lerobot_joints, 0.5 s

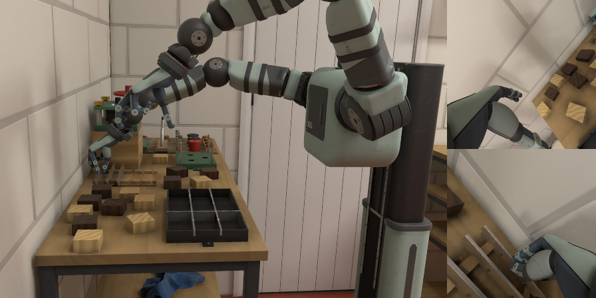R joints 104 22 34 51 24 -13 -40, 708 -292 31, 0 -1 -100, 100 0 0, 0, tips 13 32 104, 20 44 106, 5 45 105, -8 33 53. L joints 153 21 39 105 45 -13 -12, 541 155 253, 0 0 -100, -100 0 0, 81, tips 13 11 103, 20 -89 104, 6 -89 105, -8 -34 56. Torso joints 716. Base. Camera 489 1058 404, -12 -97 -22, -99 11 3
{"right_j1.pos": 103.7, "right_j2.pos": 22.3, "right_j3.pos": 33.7, "right_j4.pos": 51.5, "right_j5.pos": 23.5, "right_j6.pos": -13.5, "right_j7.pos": -40.1, "right_grip.pos": 0, "right_thumb_x.pos": 12.5, "right_thumb_y.pos": 32.1, "right_thumb_z.pos": 104.5, "right_index_x.pos": 19.9, "right_index_y.pos": 43.7, "right_index_z.pos": 105.9, "right_middle_x.pos": 4.6, "right_middle_y.pos": 44.6, "right_middle_z.pos": 104.9, "right_ring_x.pos": -8.2, "right_ring_y.pos": 33.5, "right_ring_z.pos": 53.1, "left_j1.pos": 152.7, "left_j2.pos": 21.4, "left_j3.pos": 38.5, "left_j4.pos": 105.1, "left_j5.pos": 44.8, "left_j6.pos": -13.2, "left_j7.pos": -11.9, "left_grip.pos": 100, "left_thumb_x.pos": 12.6, "left_thumb_y.pos": 10.6, "left_thumb_z.pos": 103.2, "left_index_x.pos": 19.7, "left_index_y.pos": -88.9, "left_index_z.pos": 104.3, "left_middle_x.pos": 5.5, "left_middle_y.pos": -89.5, "left_middle_z.pos": 105.3, "left_ring_x.pos": -8.3, "left_ring_y.pos": -33.6, "left_ring_z.pos": 55.9, "t1.pos": 715.8, "forward.pos": 0.0, "left.pos": 0.0, "turn_left.pos": 0.0}

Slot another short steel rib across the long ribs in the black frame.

{"right_j1.pos": 107.8, "right_j2.pos": 22.7, "right_j3.pos": 33.4, "right_j4.pos": 54.3, "right_j5.pos": 25.5, "right_j6.pos": -14.3, "right_j7.pos": -39.8, "right_grip.pos": 0, "right_thumb_x.pos": 13.6, "right_thumb_y.pos": 43.5, "right_thumb_z.pos": 100.3, "right_index_x.pos": 18.3, "right_index_y.pos": 38.0, "right_index_z.pos": 102.7, "right_middle_x.pos": 4.9, "right_middle_y.pos": 41.3, "right_middle_z.pos": 103.2, "right_ring_x.pos": -8.2, "right_ring_y.pos": 33.5, "right_ring_z.pos": 50.2, "left_j1.pos": 152.8, "left_j2.pos": 21.5, "left_j3.pos": 38.5, "left_j4.pos": 105.3, "left_j5.pos": 44.8, "left_j6.pos": -13.2, "left_j7.pos": -11.9, "left_grip.pos": 100, "left_thumb_x.pos": 12.6, "left_thumb_y.pos": 10.3, "left_thumb_z.pos": 103.3, "left_index_x.pos": 19.2, "left_index_y.pos": -89.0, "left_index_z.pos": 104.3, "left_middle_x.pos": 5.6, "left_middle_y.pos": -89.5, "left_middle_z.pos": 105.3, "left_ring_x.pos": -8.4, "left_ring_y.pos": -33.3, "left_ring_z.pos": 56.4, "t1.pos": 715.9, "forward.pos": 0.0, "left.pos": 0.1, "turn_left.pos": 0.0}
